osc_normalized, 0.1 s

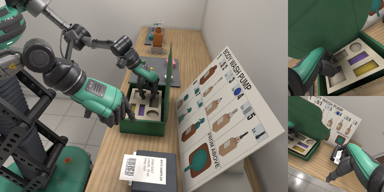R 502 -266 188, -1 24 -97, 100 0 -1, 72, tips 15 -12 123, 15 105 124, 6 44 75, -10 40 66, -21 39 60. L 579 12 55, 1 -10 -100, -100 0 -1, 5, tips 15 -33 124, 15 -61 125, 6 -45 63, -10 -43 56, -22 -42 51. Base. Camera 611 -642 535, -6 81 -59, 99 10 4

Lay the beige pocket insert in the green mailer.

[0.000, 0.000, 0.000, 0.000, 0.000, 0.000, -0.49, 0.000, 0.000, 0.000, 0.000, 0.000, 0.000, 0.000, 0.000, 0.000, 0.000, 0.000, 0.000, 0.000, 0.000, 0.000, 0.000, 0.000, -0.045, 0.000, 0.000, 0.000, 1.00, 0.000, 0.000, 0.000, 0.000, 0.000, 0.000, 0.000, 0.000, 0.000, 0.000, 0.000, 0.000, 0.000, 0.000, 0.000, 0.000, 0.000, 0.000]
